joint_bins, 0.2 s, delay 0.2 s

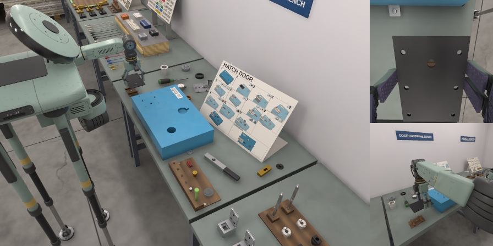R joints -105 106 77 110 71 96 82, 529 326 113, 0 1 -100, -100 0 0, 93. Torso joints 607. Base. Camera 156 -1061 1042, 34 66 -67, 89 -45 0

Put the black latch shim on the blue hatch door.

138 133 123 145 120 124 102 178 128 128 128 128
